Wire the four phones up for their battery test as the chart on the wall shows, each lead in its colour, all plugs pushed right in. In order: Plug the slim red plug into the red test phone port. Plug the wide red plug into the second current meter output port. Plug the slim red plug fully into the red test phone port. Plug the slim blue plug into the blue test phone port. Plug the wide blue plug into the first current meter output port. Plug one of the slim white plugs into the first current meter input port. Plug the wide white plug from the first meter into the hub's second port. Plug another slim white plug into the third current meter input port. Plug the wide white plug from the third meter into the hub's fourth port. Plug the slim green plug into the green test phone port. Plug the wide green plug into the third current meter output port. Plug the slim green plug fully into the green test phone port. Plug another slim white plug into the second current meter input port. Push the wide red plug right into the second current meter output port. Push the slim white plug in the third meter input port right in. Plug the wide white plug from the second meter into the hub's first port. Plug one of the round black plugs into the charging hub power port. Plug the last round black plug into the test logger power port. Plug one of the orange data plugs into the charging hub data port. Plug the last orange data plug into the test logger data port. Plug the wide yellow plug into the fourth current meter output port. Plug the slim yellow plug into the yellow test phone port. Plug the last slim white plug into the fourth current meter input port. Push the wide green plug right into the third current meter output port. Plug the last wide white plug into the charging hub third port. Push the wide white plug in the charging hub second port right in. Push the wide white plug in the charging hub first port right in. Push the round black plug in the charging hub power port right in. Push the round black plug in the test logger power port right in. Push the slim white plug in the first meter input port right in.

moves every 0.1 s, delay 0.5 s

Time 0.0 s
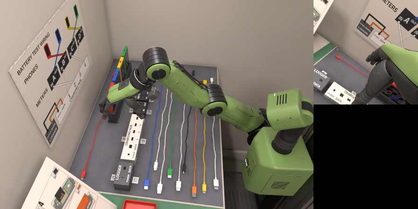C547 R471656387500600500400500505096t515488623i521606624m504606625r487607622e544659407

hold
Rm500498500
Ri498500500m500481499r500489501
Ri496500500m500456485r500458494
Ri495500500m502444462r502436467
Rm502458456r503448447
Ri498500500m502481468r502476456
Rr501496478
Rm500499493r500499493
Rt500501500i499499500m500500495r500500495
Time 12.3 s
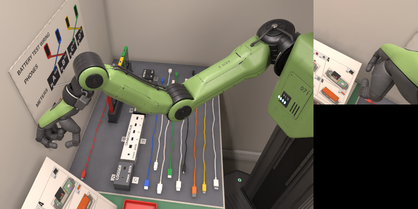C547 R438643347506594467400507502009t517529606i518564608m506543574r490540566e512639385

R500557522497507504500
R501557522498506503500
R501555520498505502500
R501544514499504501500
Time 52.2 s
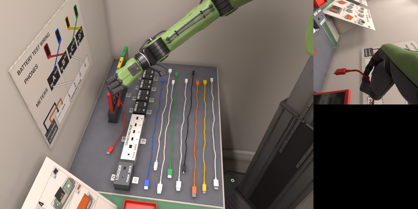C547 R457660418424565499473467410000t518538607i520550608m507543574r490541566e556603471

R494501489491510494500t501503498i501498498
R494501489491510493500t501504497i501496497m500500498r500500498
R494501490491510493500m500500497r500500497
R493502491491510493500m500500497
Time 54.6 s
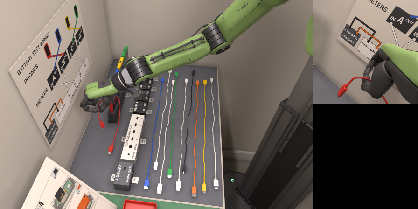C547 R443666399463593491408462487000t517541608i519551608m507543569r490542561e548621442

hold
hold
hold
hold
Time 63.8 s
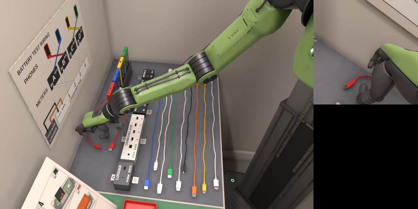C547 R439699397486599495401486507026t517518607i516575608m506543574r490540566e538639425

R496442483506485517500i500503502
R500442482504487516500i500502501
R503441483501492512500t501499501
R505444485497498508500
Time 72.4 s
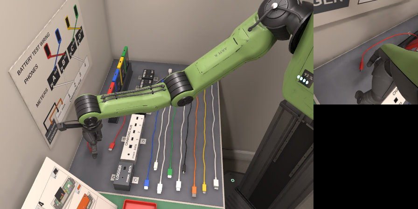C547 R443692379510592462471540587043t515507620i515587620m506543574r490540566e516642402

R487463549506505514500t501508496i501492498
R491463551507505514500t501510499i500495500
R497463551509504515500i501495500
R503462551510504515500t500504500i500498500
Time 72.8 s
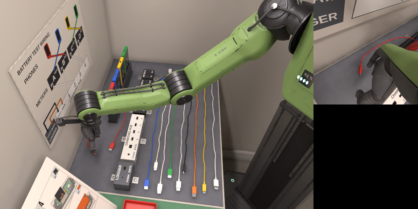C547 R441688383506593463470537588036t516511616i515581614m506543574r490540566e516642404

R510463550511503515500t499496499i500497499m500500499r500500499
R517465549513502515500t500497500i500497500m500501500r500499500
R526471545515501514500t500501500r500499500
R533478539515500512500m500500501r500500501
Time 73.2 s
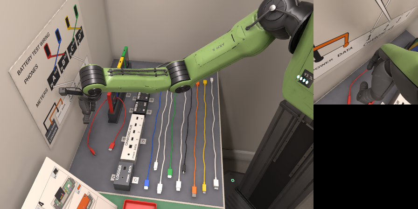C547 R435673403485595471470523593018t517524606i517569607m506543574r490540566e517642420

R537490531514500508500t500501500
R538501525513499504500t500501499i500497499m500500499r500501499
R539512522512500501500t501502500i500499500m500500501r500500499
R539519521510500499500i500498500m500500499r500500499
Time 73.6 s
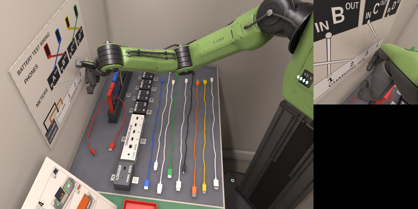C547 R438657425462592488471501596015t517525606i517566607m506543573r490540566e523641442

R541525523509502496500i500501501m500500501r500500501
R542529526509503495500i500501500r500500501
R543531529508504494500
R544531532508505493500
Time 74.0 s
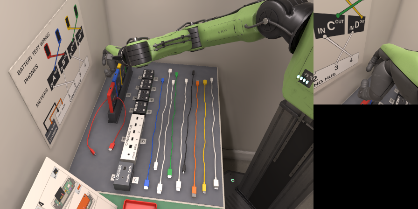C547 R453652440450586507472477593011t517527606i518565608m506543574r490540566e534632465

R544529534508507493500
R542526535508507494500
R533519529506506495500
R522512519504504497500
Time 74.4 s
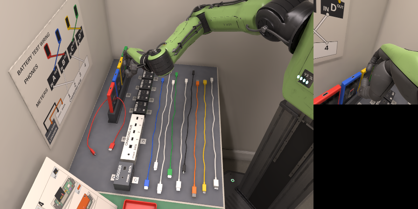C547 R470661450453586520472465589009t518530606i518564608m506543574r490540566e543622478

R511506509502503498500
R504502503
hold
hold
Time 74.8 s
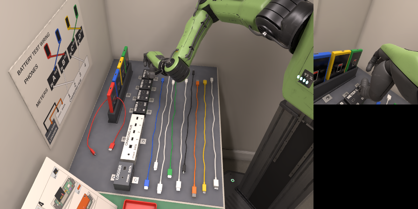C547 R489673465463587533476456587009t518530606i518565608m506543574r490540566e549614484

R500498500
R500491500e500491500
R500482500e500482500
R500475500e499475500
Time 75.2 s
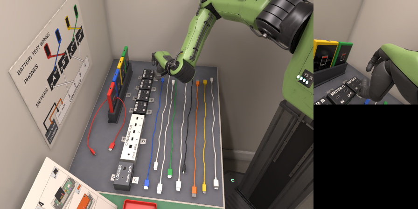C547 R495677471466586538478454586009t518530606i518565608m506543574r490540566e551613485

R501473500e498475500
R500471500e497474500
R500473501e498475500
R500479501e500477500
R500486501e502483500
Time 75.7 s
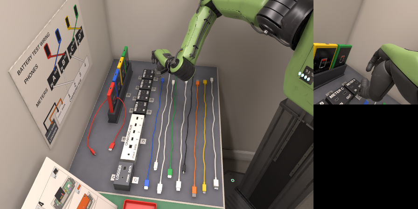C547 R495673471467586538478454586009t518530606i518565608m506543574r490540566e551609485

hold
hold
hold
hold
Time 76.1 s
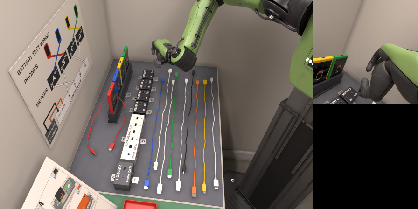C547 R495661470466586539479452585009t518530606i518565608m506543574r490540566e551598485

hold
B500500502
B501500509
B503500521
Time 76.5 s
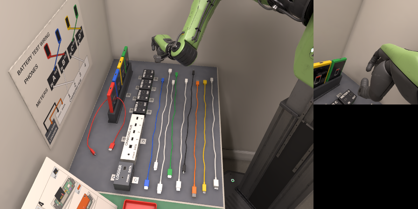C547 R495658471467586538478454586009t518530606i518565608m506543574r490540566e551594485

R499500499 B505500534
B507500546
R499500498 B508500555
B509501564
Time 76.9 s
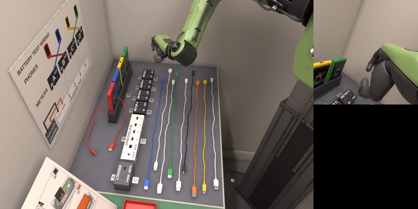C547 R495658471467586538478454586009t518530606i518565608m506543574r490540566e551594485

R500499499500499500500 B510501571
B511501575
B511501577
B512501578
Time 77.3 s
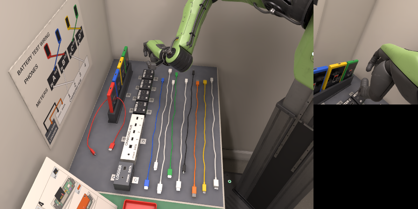C547 R486658458463586535470454584009t518530606i518565608m506543574r490540566e540594478

B511501577
B511501572
B510501567
B509501559
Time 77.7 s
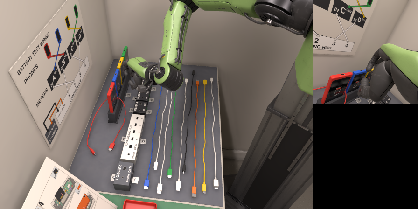C547 R470658427457586526453454575009t518530606i518565608m506543574r490540566e519594458

B507500550
B506500540
R501500501 B504500528
B502500516
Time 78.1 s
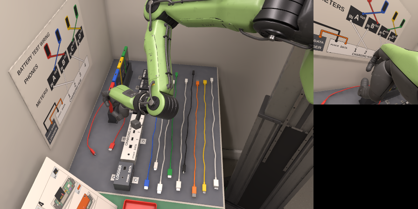C547 R460658390452586516437454563009t518530606i518565608m506543574r490540566e501594431

R501500502500501500500
hold
hold
hold
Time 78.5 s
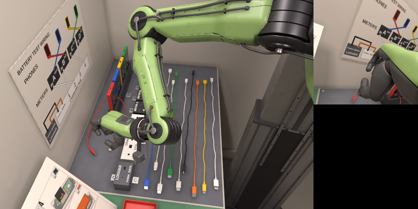C547 R458658363450586508429454552009t518530606i518565608m506543574r490540566e492594410

hold
R495508496500497497500
R490518492499493494500
R485527487498489491500
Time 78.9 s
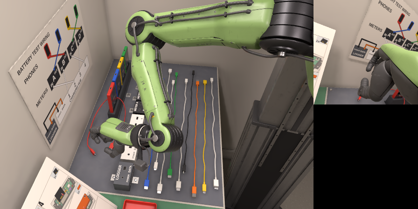C547 R459658359450586507428454551009t518530606i518565608m506543574r490540566e491594407

R481533484498486489500
R480535483497484489500
R481533484497484489500
R483531487497483490500
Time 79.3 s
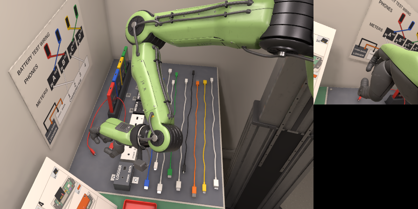C547 R458659359451587507426455550009t518530606i518565608m506543574r490540566e491594407

R485529490496483491500
R486526492496483492500
R486523494496483492500
R487521497496483493500
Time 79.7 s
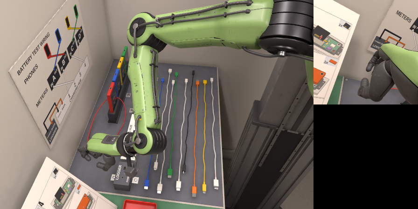C547 R450673352464593496412468536009t518530606i518565608m506543574r490540566e492596407

R489518499496483494500
R490515502495484494500
R491513505495484495500
R493512509495485496500
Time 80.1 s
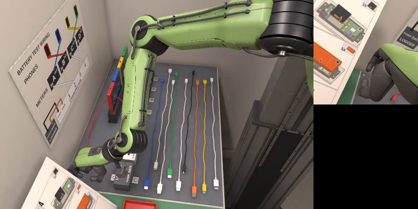C547 R444685347480597485403482514009t518530606i518565608m506543574r490540566e494599408

R495510512495485496500
R496507516494485496500
R497504520494486497500
R498502526495488497500
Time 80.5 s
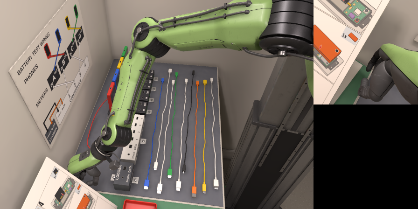C547 R440694347494597476401491490009t518530606i518565608m506543574r490540566e495600408

R500501532495489497500
R500499540495491496500
R500498548495495496500
R499501556497502496500
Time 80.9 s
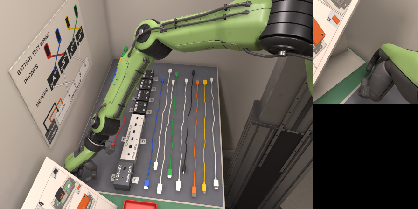C547 R438698352506595469405496469009t518530606i518565608m506543574r490540566e496602409

R498505558500509496500
R498509542500513497500
R499511522500512498500
R500508507500507499500
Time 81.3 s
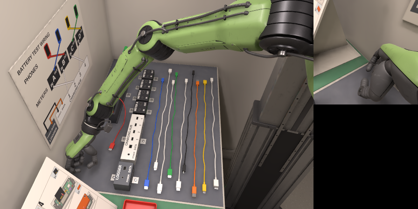C547 R438698365516592464411497454009t518530606i518565608m506543574r490540566e498603410

hold
hold
hold
hold
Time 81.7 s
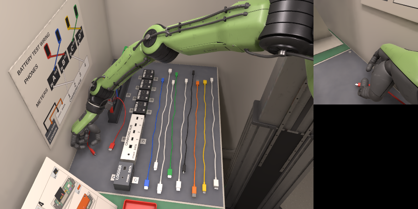C547 R437700387517590459407501463009t518530606i518565608m506543574r490540566e502608412

R501506496501501501500
R502511492501502502500
R501512493501503502500
R501510497501504501500
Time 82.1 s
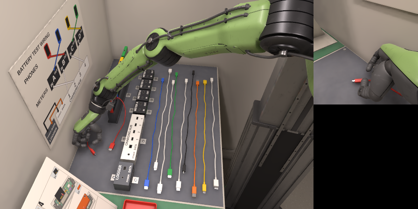C547 R437702389516590458405502468009t518530606i518565608m506543574r490540566e503610411

R501509500501503501500
R501509500500503501500
hold
hold
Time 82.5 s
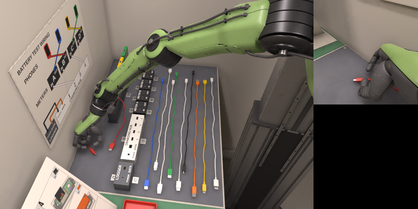C547 R437704388514590459405501470009t518530606i518565608m506543574r490540566e504611411

R499501502
hold
hold
Rt499505500i500495500
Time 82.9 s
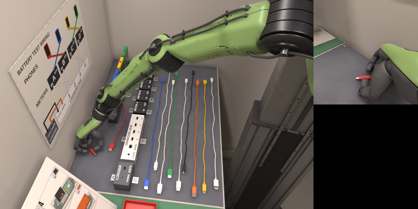C547 R437708386510591459403499474009t518530606i518565608m506543574r490540566e505614409

hold
Rt500504500
Ri500495500
Rt500501500i500495500
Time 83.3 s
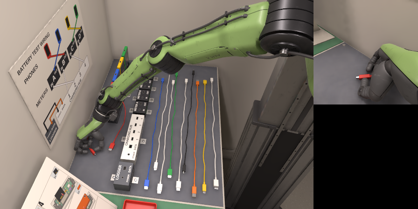C547 R437709386510591459403499475009t518530606i518565608m506543574r490540566e505615409

Rt500501500i501495500
Rt500502500i501495500
Rt500500499i500498499m500500499r500500499
Rt501503497i501496497m500500497r500500497
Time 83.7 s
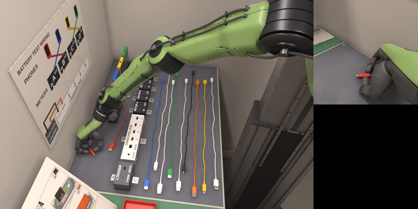C547 R437709386510591459403499475003t517534606i518561608m506543574r490540566e505615409

Rt501506496i501495495
Ri501496497m500500497r500500497
Rt500506498i501494498m500500497r500500497
Rm500500497
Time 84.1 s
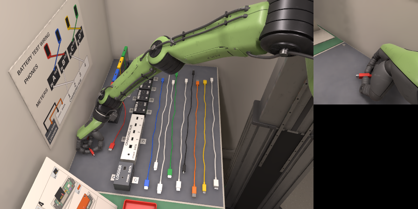C547 R437709386510591459403499475000t517535607i519556609m506543574r490540566e505615409

Rt500506498m500500497r500500497
Rt500507497i501493496m500500497r500501497
R499500500
R498498496i501493496m500500497r500501497
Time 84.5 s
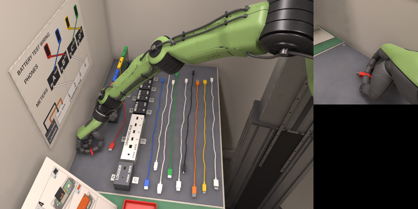C547 R437709386510591459403499475000t518536605i519555607m506544571r490540563e505615409

R497497491
R495497486m500500497r500501498
R495498486499500502500
R496499488497497504500
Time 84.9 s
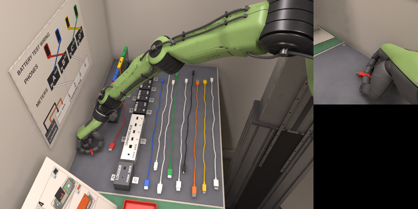C547 R437709386510591459403499475000t518536606i519555608m506544568r490541560e505615409

R497501492495495506500m500501499r500501499
R499501494494495507500
R501501494494496506500
R501501495
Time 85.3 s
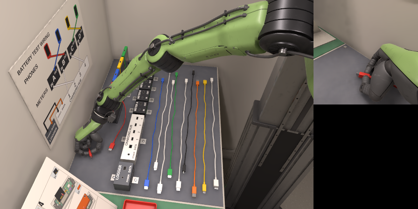C547 R436708384510591459403499475000t518536606i519555608m506544565r490542557e505614409

R500501496
hold
R500500499
hold
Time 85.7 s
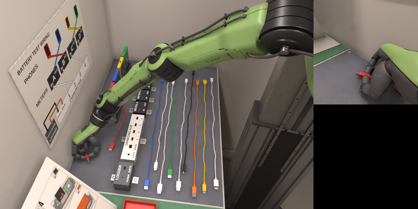C547 R435708379505588454405490470000t518536606i519555608m506544563r490543556e505619403

hold
hold
Rt501504499i501496498
R501500499t500501500i500499500
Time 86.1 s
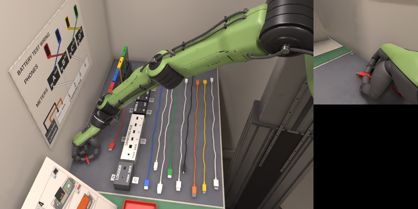C547 R435708378504587451406486469000t518536606i519555608m506545563r490543555e505621400

R502500499499499500500t500499500i500501500
R503499500499498500500t500497500i500503500
R504499501499498500500t500496500i500504500
R505498502499497500500t500494501i499508500m500500502r500499502
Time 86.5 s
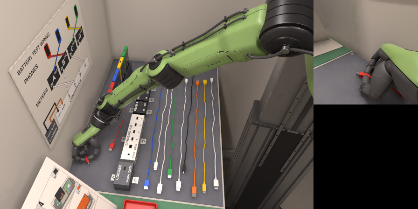C547 R435708377504587451406487469000t518536606i519555608m506545563r490543555e505621400

R506498502499497499500t499493501i498509500m500499506r500499505
R505498502t499496500r500499506
R500497502502500497500m500500506r500499505
R497495501506503494500m500500506r500499505
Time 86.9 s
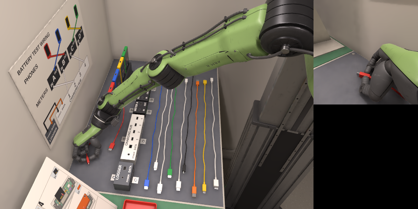C547 R435708377504587451406486467002t518534606i519557608m506545563r490543555e506621400

R499495499508505492500r500499504
R503495499508505493500m500500503r500499503
R500492504505502496500r500499502
R496489508502500498500m500500501
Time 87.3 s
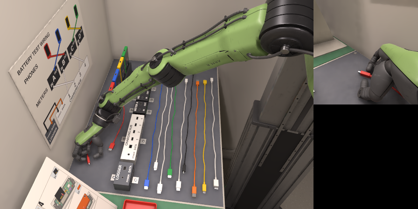C547 R437708378507586450407487465012t517527607i517566608m506544568r490542561e506621402

R496492506500499499500
R498496503
hold
hold
